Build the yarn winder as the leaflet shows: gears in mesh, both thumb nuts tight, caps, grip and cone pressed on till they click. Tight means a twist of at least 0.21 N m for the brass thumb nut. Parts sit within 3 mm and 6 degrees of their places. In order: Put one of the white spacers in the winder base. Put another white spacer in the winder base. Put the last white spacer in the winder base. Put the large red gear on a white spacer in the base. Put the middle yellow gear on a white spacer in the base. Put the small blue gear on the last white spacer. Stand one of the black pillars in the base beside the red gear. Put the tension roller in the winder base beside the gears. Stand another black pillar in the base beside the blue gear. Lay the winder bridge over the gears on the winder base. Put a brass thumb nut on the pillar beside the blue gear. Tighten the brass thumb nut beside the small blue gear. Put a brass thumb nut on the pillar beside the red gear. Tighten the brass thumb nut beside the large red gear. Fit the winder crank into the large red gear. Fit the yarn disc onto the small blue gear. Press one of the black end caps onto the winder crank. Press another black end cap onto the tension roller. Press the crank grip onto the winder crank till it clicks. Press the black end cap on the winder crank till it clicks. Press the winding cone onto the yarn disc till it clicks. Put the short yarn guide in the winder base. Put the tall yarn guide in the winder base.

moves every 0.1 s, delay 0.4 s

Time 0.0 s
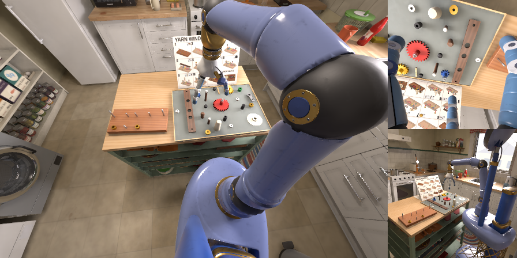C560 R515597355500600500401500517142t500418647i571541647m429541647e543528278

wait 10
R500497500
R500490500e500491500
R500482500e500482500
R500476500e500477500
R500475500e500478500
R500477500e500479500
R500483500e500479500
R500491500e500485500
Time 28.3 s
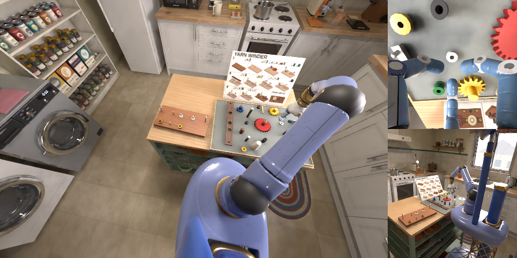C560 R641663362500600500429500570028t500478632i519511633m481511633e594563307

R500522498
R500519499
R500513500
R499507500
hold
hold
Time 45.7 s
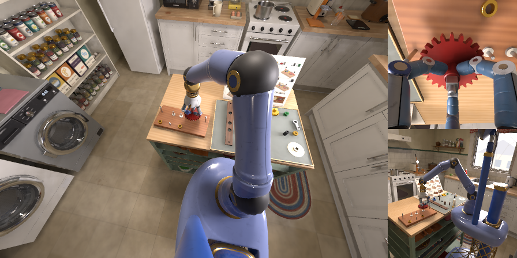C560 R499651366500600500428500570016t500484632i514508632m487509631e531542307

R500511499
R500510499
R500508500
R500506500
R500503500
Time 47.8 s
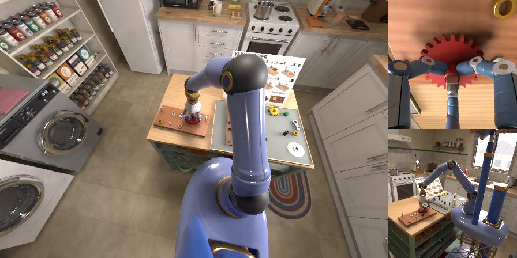C560 R500663366500600501429499571018t500482632i514508632m486509632e530546311

Rm497501501
hold
hold
Rm499500500
hold
hold
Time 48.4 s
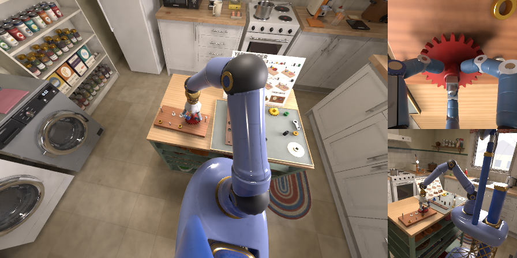C560 R500663366500600501429499571029t500478632i520511632m481511632e530546311

R500490500
R502479500
R510466501499500500500
R520459503
R537463505
R552474506
R561487508
R564496508499499500500
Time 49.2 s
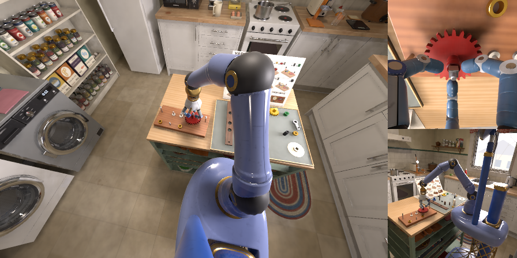C560 R501655366500600501429499570030t500477632i520512632m480511632e532543308

R565501508
R564502508500499499500
R563502508
R564503508
R564503508
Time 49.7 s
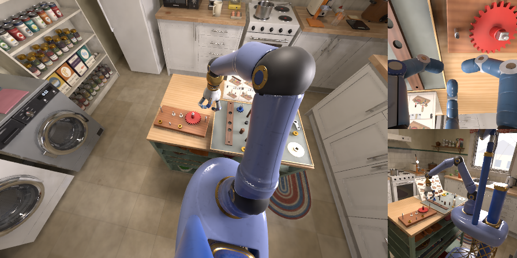C560 R524643370499600500429499570030t500477632i520512632m480511632e544538302

R563503509
R563502508500499499500
R564503508
R564503508
R564503508
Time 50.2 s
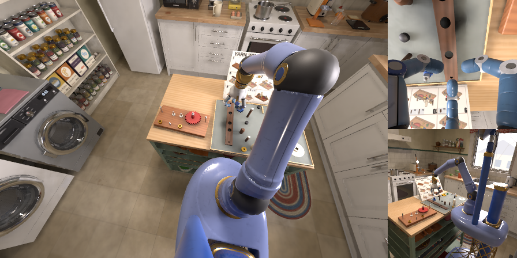C560 R560645374500600500428500569030t500477632i520512632m480511632e556540304

R563502508501499500500
R564503508
R564505508
R562509508500500499500
R557517508500499499500
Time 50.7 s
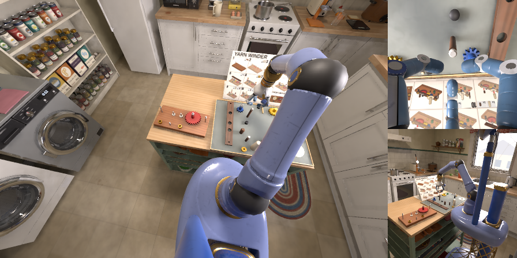C560 R594646379500600499427500569030t500477632i520512632m480511632e570548309

R548524507
R532525504
R515522502
R504513501
hold
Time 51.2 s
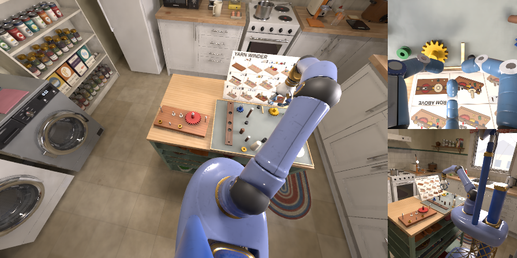C560 R626650383499600499426500567030t500477632i520512632m480511632e587566316

hold
hold
hold
R500506500
R500513500
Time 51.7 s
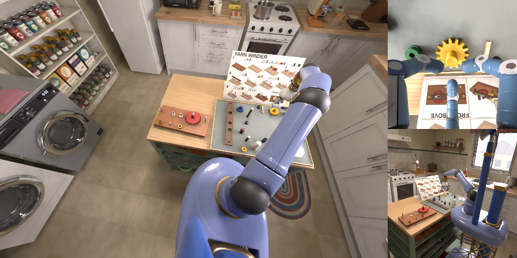C560 R635659385500600500426500567030t500477632i520512632m480511632e592576319

R500519500
R500521500
R500519500
R500514500
hold
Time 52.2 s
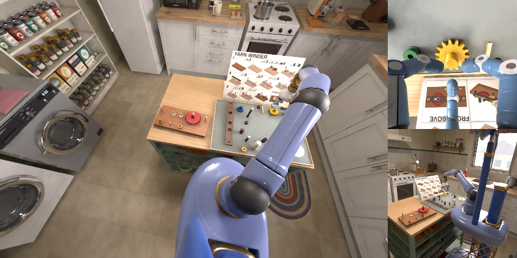C560 R635662385500600500426500567030t500477632i520512632m480511632e592577319

hold
R500500500
Rt500503500i498499500m502499500
Rt500505500i496498500m504498500
hold
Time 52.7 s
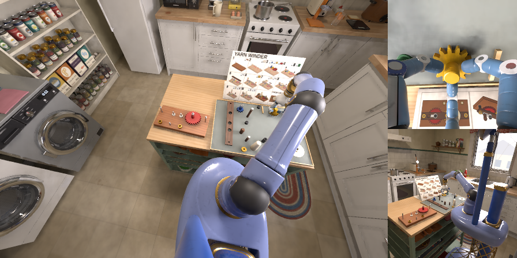C560 R635670385500600500426500567030t500477632i520512632m480511632e593581320

Rt500503500i496498500m504498500
R500499500500501500500t500503500i496497500m504498500
Rt500503500i496497500m504498500
Rt500501499i496498498m504498498
Rt500508494i487493490m512493490
Rt500514489i480489482m520488482
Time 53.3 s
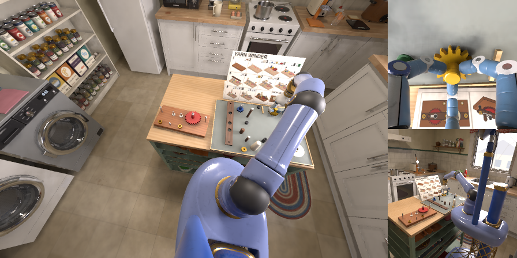C560 R635670385500600500426500567021t500482632i516510632m484509632e593581320

Rt500516488i479488480m521488480
Rt500515489i479488481m521488481
Rm521488482
hold
hold
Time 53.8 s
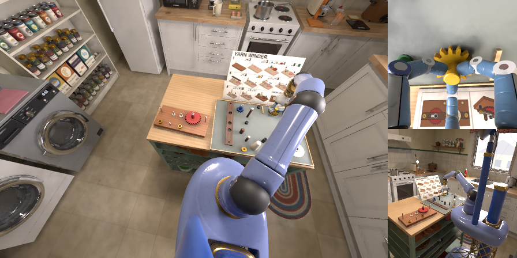C560 R635670385500600500427500568016t500484631i514508632m486508631e593580320

R500491500
R499479500
R496463499
R490453498
R475453498
R458460497500500500500
R446472496
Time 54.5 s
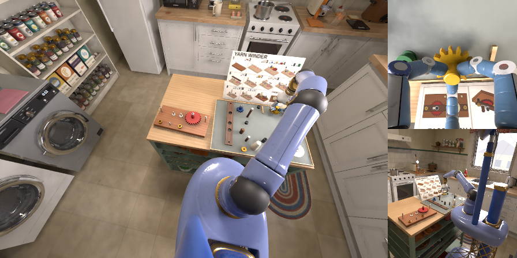C560 R634664385500600500427500568016t500484631i514508632m486508631e592579319

R440482495
R437490495
R436495495
R435497494
R435497494499501501500
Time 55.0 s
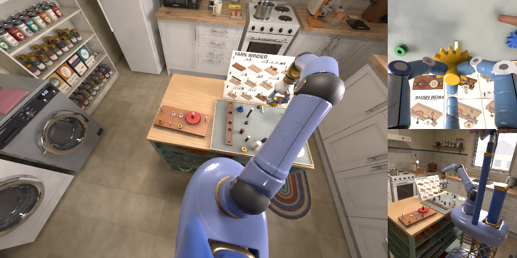C560 R616644383501600501427500568016t500484631i514508632m486508631e582559314

R437496495
R437497495
R436497495
R436497495
R436497495
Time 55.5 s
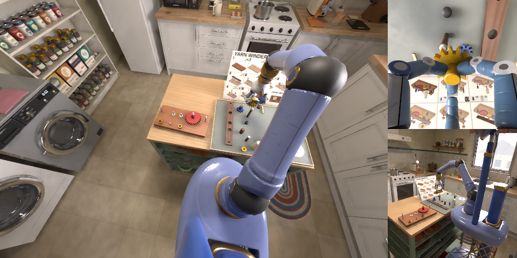C560 R583642380501600500427500569016t500484631i514508632m486508631e566546308

R437497495500501501500
R438496495
R437496495
R437497495
R436497495
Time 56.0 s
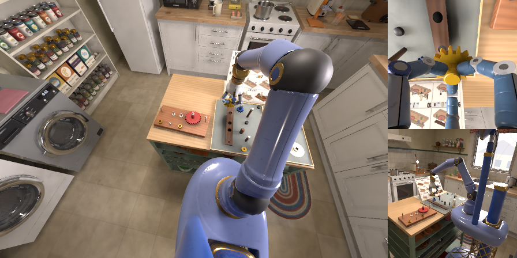C560 R550641377501600500427500569016t500484631i514508632m486508631e553540305

R437497495
R437498494
R437501495500501500500
R439506495
R445516496
